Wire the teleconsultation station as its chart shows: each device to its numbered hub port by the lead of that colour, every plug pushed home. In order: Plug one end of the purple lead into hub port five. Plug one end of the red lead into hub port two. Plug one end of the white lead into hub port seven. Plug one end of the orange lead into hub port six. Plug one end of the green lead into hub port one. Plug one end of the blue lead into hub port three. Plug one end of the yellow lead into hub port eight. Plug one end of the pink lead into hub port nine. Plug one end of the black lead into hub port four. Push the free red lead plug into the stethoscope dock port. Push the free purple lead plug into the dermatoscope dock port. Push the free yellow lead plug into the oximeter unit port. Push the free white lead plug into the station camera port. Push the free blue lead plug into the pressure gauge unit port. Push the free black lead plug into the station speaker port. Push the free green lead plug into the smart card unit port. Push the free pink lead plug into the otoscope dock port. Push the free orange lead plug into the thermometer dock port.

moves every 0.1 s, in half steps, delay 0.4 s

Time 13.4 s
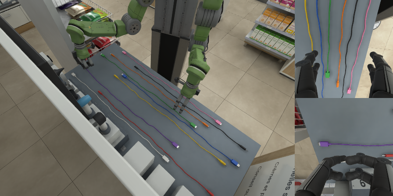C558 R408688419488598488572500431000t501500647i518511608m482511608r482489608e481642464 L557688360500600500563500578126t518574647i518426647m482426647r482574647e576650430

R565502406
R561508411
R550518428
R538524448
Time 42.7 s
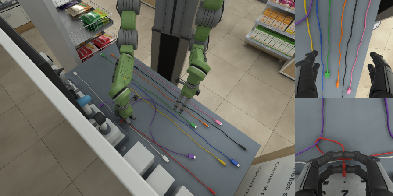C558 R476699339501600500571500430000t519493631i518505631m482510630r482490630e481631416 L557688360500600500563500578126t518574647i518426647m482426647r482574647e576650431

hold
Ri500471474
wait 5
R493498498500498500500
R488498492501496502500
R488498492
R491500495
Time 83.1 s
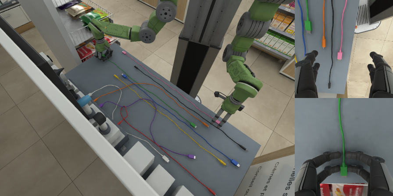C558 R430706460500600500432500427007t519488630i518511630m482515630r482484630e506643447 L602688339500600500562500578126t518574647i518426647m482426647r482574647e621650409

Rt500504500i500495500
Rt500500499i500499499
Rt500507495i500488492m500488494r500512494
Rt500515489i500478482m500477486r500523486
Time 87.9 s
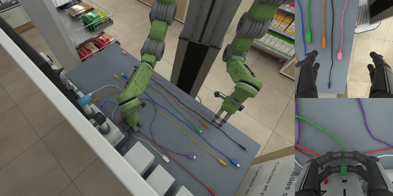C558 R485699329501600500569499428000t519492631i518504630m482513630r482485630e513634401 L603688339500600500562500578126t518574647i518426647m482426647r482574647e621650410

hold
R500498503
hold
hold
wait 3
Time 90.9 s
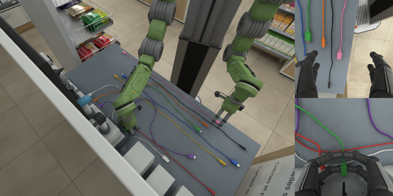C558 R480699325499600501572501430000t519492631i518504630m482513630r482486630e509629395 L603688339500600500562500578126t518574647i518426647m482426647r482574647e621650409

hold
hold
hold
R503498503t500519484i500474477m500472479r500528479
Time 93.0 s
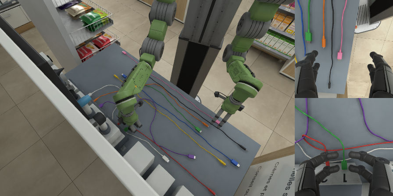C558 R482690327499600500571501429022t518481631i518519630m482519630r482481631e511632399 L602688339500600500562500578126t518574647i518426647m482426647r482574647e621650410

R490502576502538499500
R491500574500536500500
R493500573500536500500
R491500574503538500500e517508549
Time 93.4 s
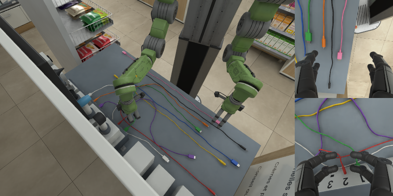C558 R481687341499600500551500414028t518478631i518522630m482522631r482478631e513637410 L602688339500600500562500578126t518574647i518426647m482426647r482574647e621650410

R491500574503538500500e517506546
R491500572502536499500e520506546
R491502572500536500500e521508545
R493500573500538500500e523508543
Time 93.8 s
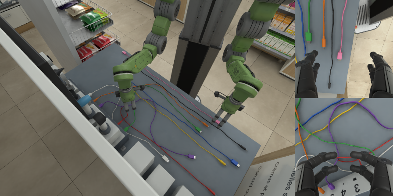C558 R479687356500600499526500404028t518478631i518522630m482522631r482478631e517641422 L602688339500600500562500578126t518574647i518426647m482426647r482574647e621650410

R493500573502538499500e523506541
R491500572503536500500e525504537
R491500572501536502500e526504535
R493500573500536500500e529502533
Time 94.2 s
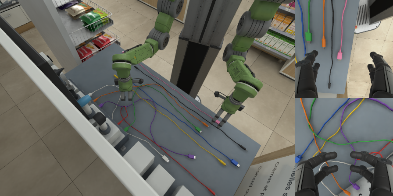C558 R477687371500600500499500400028t518478631i518522630m482522631r482478631e521642432 L602688339500600500562500578126t518574647i518426647m482426647r482574647e621649410

R493500573500536500500
R491504572501536502500
R492514569503536500500
R494526565502536499500
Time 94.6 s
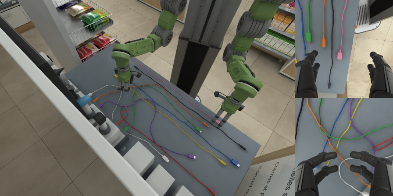C558 R475687386500600500472500404028t518478631i518522630m482522631r482478631e526644441 L602688339500600500562500578126t518574647i518426647m482426647r482574647e621649410

R496530558500534500500
R497526547501526502500
R498518530501518502500
R499508514
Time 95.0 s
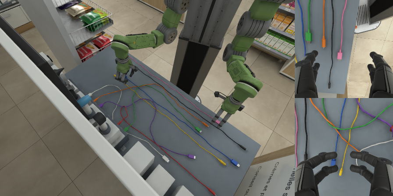C558 R473689401500600500448500415028t518478631i518522630m482522631r482478631e533644446 L602688339500600500562500578126t518574647i518426647m482426647r482574647e621649410

hold
hold
hold
hold
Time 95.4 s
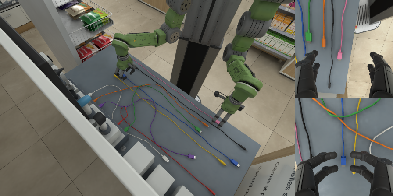C558 R472694411500600499432500427028t518478631i518522630m482522631r482478631e538645449 L602688339500600500562500578126t518574647i518426647m482426647r482574647e621649410

R503512500
R504528499500498500500
R502540499
R502542499t500505500i500497500m500497500r500503500
R503538500t500507500i500495500m500495500r500505500
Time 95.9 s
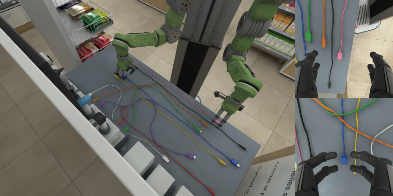C558 R471695411500600500431500427028t518478631i518522630m482522631r482478631e538645449 L602688339500600500562500578126t518574647i518426647m482426647r482574647e621649410

R501530502m500495500r500505500
R501516502i500495500m500495500r500505500
R501504502500500500500t500502500i500495500m500495500r500505500
Ri500495500m500495500r500505500
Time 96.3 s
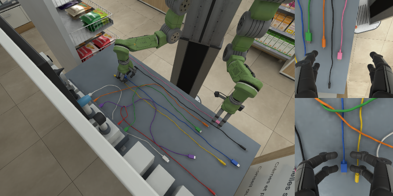C558 R472703411500600500432500427024t518481631i518521630m482521631r482479631e538646449 L602688339500600500562500578126t518574647i518426647m482426647r482574647e621649410

R501502502t500502500i500495500m500501500r500500501
Rt500503500i500495500m500501500r500499500
Rt500504500i500495500
Ri500495500
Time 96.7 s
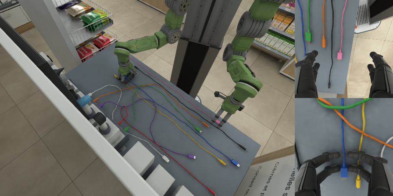C558 R472706411500600500432500427013t518486631i518515630m482515631r482485631e538646449 L603688339500600500562500578126t518574647i518426647m482426647r482574647e621649410

Rt500503500i500495500
Rt500503500i500495500
Rt500503500i500495500
Rt500504500i500495500
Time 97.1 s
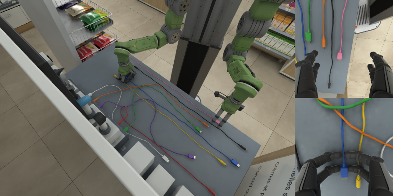C558 R472706411500600500432500427004t518489630i518509630m482516630r482485630e538646449 L602688339500600500562500578126t518574647i518426647m482426647r482574647e621649410

Rt500499500i500499500
Rt500507495i500488492m500488494r500512494
Rt500514489i500478483m500477486r500523486
Rt500519485i500472475m500472479r500528479
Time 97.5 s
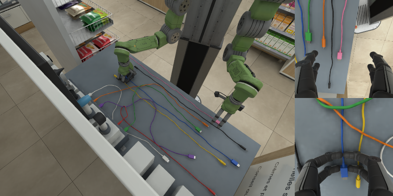C558 R472706411500600500432500427000t518491631i518506631m482516631r482484631e538646449 L603688339500600500562500578126t518574647i518426647m482426647r482574647e621649410

R501498502i500473477r500528479
R501488504
R501476502
R501462502t501518486
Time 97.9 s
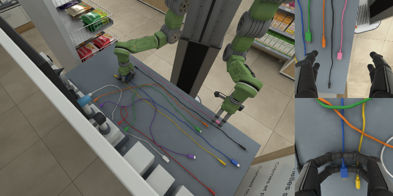C558 R472706411500600500432500427000t518492630i518504630m482514629r482485630e538646449 L602688339500600500562500578126t518574647i518426647m482426647r482574647e621649410

R499454496500494500500
R495450481500482500500
R493454467500470500500t500518486
R494458458500466500500i500473476m500472480
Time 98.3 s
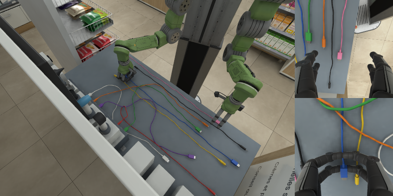C558 R472703411500600500432500427000t518492630i518504629m482514629r482486630e539646449 L602688339500600500562500578126t518574647i518426647m482426647r482574647e621649410

R495462453500464500500
R495470447500464500500r500529479
R497480446499464498500t500519485
R499490442499464498500
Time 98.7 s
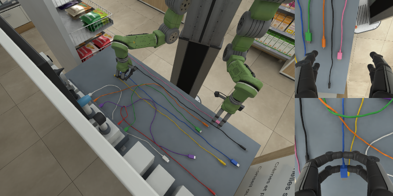C558 R471693406499600500444500417000t519492630i518504630m482514629r482486630e535645448 L602688339500600500562500578126t518574647i518426647m482426647r482574647e621649410

R500496440499464498500m500472479
R500498438498466501500i500472476
R500498438498466501500
R502498439497464500500
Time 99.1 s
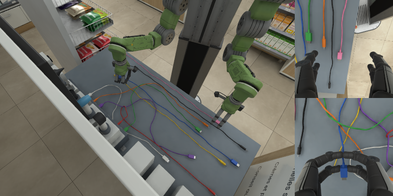C558 R470688394500600500467500405000t519492630i518504630m482513630r482486630e528644443 L602688339500600500562500578126t518574647i518426647m482426647r482574647e621649410

R503498441497464500500
R503498441497464500500
R502498439497464500500
R502498439498464501500
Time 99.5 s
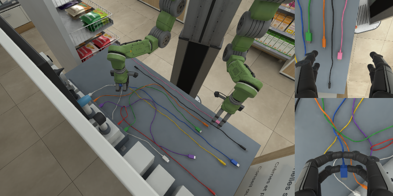C558 R470688381500600500493500400000t519492631i518504630m482513630r482486630e522643436 L602688339500600500562500578126t518574647i518426647m482426647r482574647e621649410

R503502441500466500500i500472475
R504512442499466498500
R502520446497464500500
R496526454497464500500
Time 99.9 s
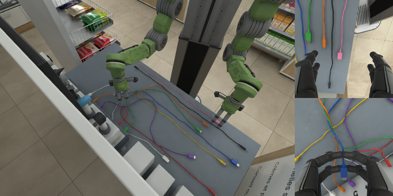C558 R470688367500600499520499402000t519492631i518504631m482513630r482486630e517642429 L602688339500600500562500578126t518574647i518426647m482426647r482574647e621649410

R492530462497464500500
R483532470498464501500
R479528478498468501500
R480522482498474501500
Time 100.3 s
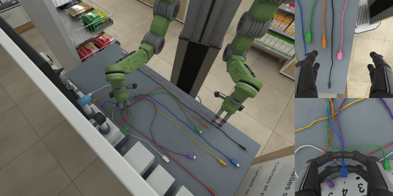C558 R471691355501600500545499411000t519492631i518504630m482513630r482486630e513639420 L602688339500600500562500578126t518574647i518426647m482426647r482574647e621649410

R488516489498482501500
R495506497498490501500
hold
hold
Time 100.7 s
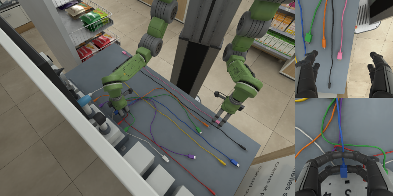C558 R467698349501600500565499424000t519492631i518504630m482513630r482485630e509638414 L602688339500600500562500578126t518574647i518426647m482426647r482574647e621649410

hold
R501500502
hold
hold
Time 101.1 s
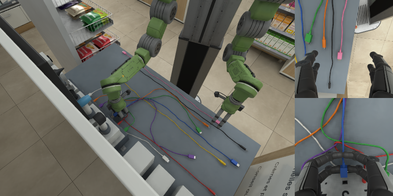C558 R466699347501600499570499429000t519492631i518504630m482513630r482485630e508637412 L602688339500600500562500578126t518574647i518426647m482426647r482574647e621649410

hold
hold
hold
hold
hold
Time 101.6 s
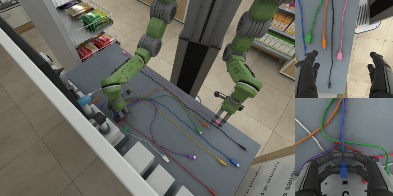C558 R466699347501600499570499429000t519492631i518504630m482513630r482485630e508637412 L602688339500600500562500578126t518574647i518426647m482426647r482574647e621649410

hold
R496498495503498503500
R490498490504494505500
R488496489504496505500
R491498492
R494498492
R495498494
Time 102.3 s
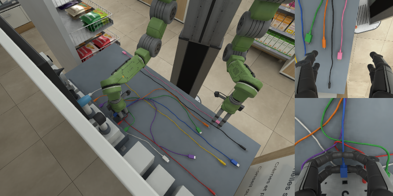C558 R465699347500600501571501429000t519492631i518504630m482513630r482485630e508637412 L602688339500600500562500578126t518574647i518426647m482426647r482574647e621649410

hold
hold
hold
hold
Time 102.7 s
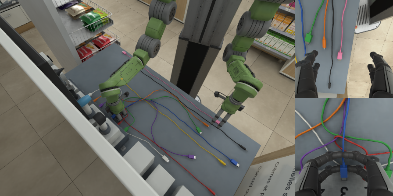C558 R463699345498600502572503430000t519492631i518504630m482513630r482485630e506635409 L602688339500600500562500578126t518574647i518426647m482426647r482574647e621649410

R497496500
R496496498
R492494494
R488494489t499520484
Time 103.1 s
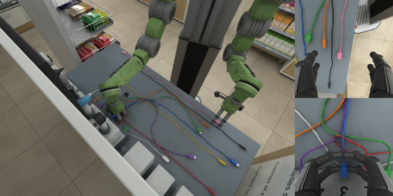C558 R463699345498600502572503430000t519492631i518504630m482513630r482485630e506635408 L602688339500600500562500578126t518574647i518426647m482426647r482574647e621649410

R487494487
R486492486
R484492487r500530478
R484492487
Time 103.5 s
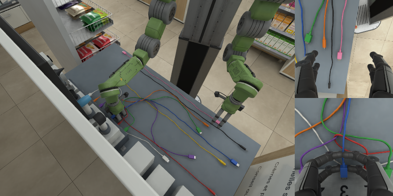C558 R463699344499600502572503430000t519492631i518504630m482513630r482485630e506635408 L603688339500600500562500578126t518574647i518426647m482426647r482574647e621649410

hold
hold
R497496500
R504496505
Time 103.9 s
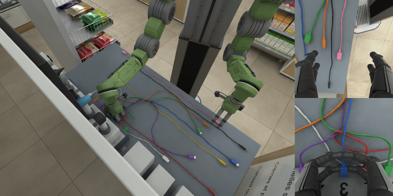C558 R461699343499600502572502430000t519492631i518504630m482513630r482486630e504633406 L603688339500600500562500578126t518574647i518426647m482426647r482574647e621649410

R505498506m500471478
hold
hold
hold
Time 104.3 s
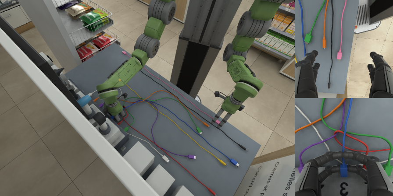C558 R461699343498600502572503430000t519492631i518504630m482513630r482486631e504633406 L603688339500600500562500578126t518574647i518426647m482426647r482574647e621649410

R503498503t500518485i500475478m500474480r500527480
R501498502t500507492i500489490m500485490r500516490
Rt500495498i500508498m500499498r500502498
Rt500490500i500514501m500505500r500496500
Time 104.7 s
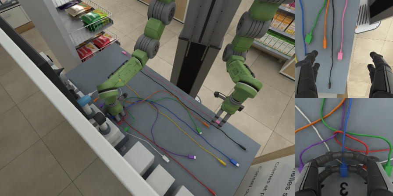C558 R462699343498600502572503430000t519492631i518504630m482513630r482486631e505634407 L602688338500600500562500578126t518574647i518426647m482426647r482574647e621649410

Rt499489501i500516502m500506501r500495500
Rt500493501m500505501r500495500
Rt500498500i500504500m500502500r500498500
hold
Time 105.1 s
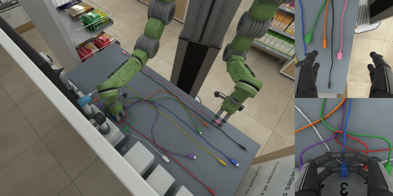C558 R462699343498600502572503430002t519489629i518507629m482514630r482485630e505634407 L602688339500600500562500578126t518574647i518426647m482426647r482574647e621649410

R501494502t500501500i500499500r500501500
R503484503i500499500
R505468506
R510456510
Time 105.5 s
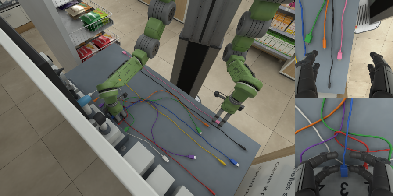C558 R462699343498600502572503430023t519481630i518520631m482518630r482481631e505634407 L602688339500600500562500578126t518574647i518426647m482426647r482574647e621649410

R509454521500506500500t500499500r500499500
R505462535500520500500
R501476546500532500500i500501500
R498488554502536499500
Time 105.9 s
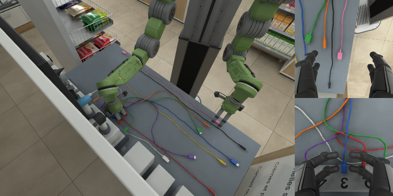C558 R462694344498600502572502430022t519481630i518519630m482519630r482481630e505634407 L602688339500600500562500578126t518574647i518426647m482426647r482574647e621649410

R499496558500538497500
R497498559499538498500
R497500559500536500500
R496498558502536499500
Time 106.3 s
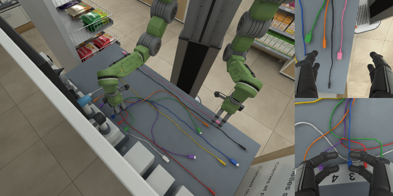C558 R463688351498600501559502420023t519481631i518519630m482519630r482481631e507635412 L602688339500600500562500578126t518574647i518426647m482426647r482574647e621649410

R497500557502536499500
R499500558500536500500
R499500558500538500500
R499498558500538500500
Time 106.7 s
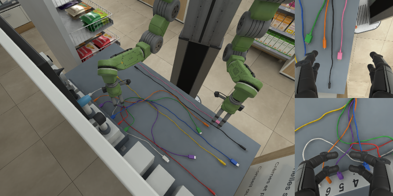C558 R462687363499600501536501407023t519480631i518520631m482519630r482480631e510639420 L602688339500600500562500578126t518574647i518426647m482426647r482574647e621649410

R499500558502536499500
R496500558501536502500
R496500558500536500500
R497500559500536500500
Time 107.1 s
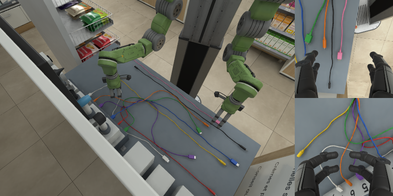C558 R461687375500600500509500400023t519480631i518520631m482519630r482480631e514641428 L602688339500600500562500578126t518574647i518426647m482426647r482574647e621649410

R499498558500536500500
R499498558500536500500
R497504557502538499500
R499512555503538500500
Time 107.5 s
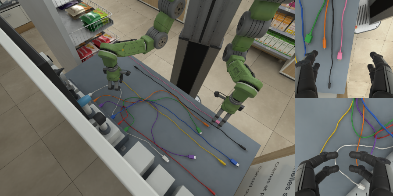C558 R460687387500600500482500402023t519480631i518520631m482519630r482480631e518643434 L602688339500600500562500578126t518574647i518426647m482426647r482574647e621649410

R496520552501536502500
R498526551500536500500
R498524545500532500500
R499520537501526502500
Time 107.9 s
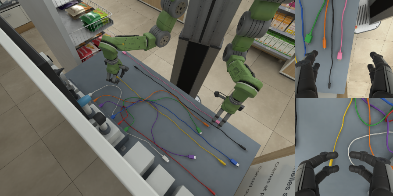C558 R459688399500600500456500410023t519480631i518520631m482519630r482480631e522644439 L602688339500600500562500578126t518574647i518426647m482426647r482574647e621649410

R500514526501518502500
hold
hold
hold
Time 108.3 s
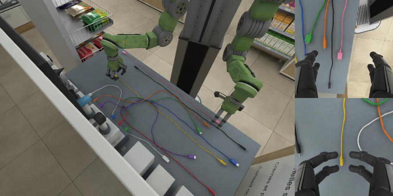C558 R459693409500600500435500424023t519480631i518520631m482519630r482480631e526645442 L602688339500600500562500578126t518574647i518426647m482426647r482574647e621649410

hold
hold
R501514502500494500500
R500530503497490500500
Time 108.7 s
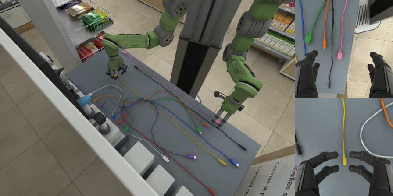C558 R458694411500600500431500428023t519480631i518520631m482519630r482480631e527646443 L602688339500600500562500578126t518574647i518426647m482426647r482574647e621649410

R498540501497492500500
R500542503500494500500t500503500i500497500m500498500r500503500
R501538502t500505500i500495500m500495500r500505500
R501528502t500505500i500495500r500505500
R501516502i500495500m500495500r500505500
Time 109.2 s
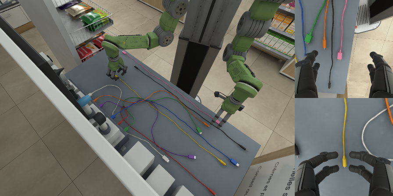C558 R458698411500600500434500425023t519480631i518520631m482519630r482480631e528646443 L602688339500600500562500578126t518574647i518426647m482426647r482574647e621649410

Rt500503500i500495500m500495500r500505500
Ri500495500m500496500r500505500
Rt500503500i500495500m500501500r500500501
Rt500503500i500495500m500501500r500499500
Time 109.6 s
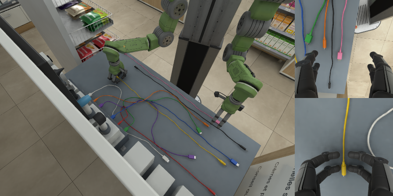C558 R458706411500600500436500423015t519485630i518516631m482515630r482484631e528647443 L602688339500600500562500578126t518574647i518426647m482426647r482574647e621649410

Rt500504500i500495500
Rt500504500i500495500
Rt500504500i500495500
Rt500504500i500495500
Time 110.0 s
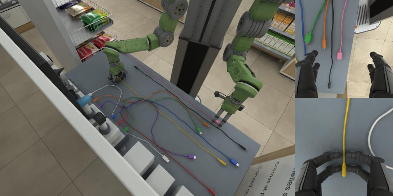C558 R458706411500600500436500423006t519488630i518510630m482513630r482488631e528647443 L603688339500600500562500578126t518574647i518426647m482426647r482574647e621649410

Rt500499500i500499500
Rt500507495i500488492m500488494r500512494
Rt500514489i500478483m500478485r500522485
Rt500519485i500472476m500473479r500528479
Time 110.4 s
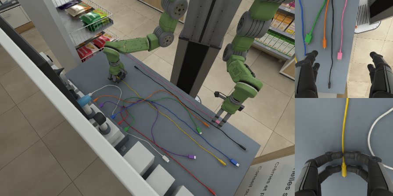C558 R458706411500600500436500423000t519491631i518507631m482513630r482487630e528647443 L602688339500600500562500578126t518574647i518426647m482426647r482574647e621649410

hold
Rm500474481
R503498503
R503490503
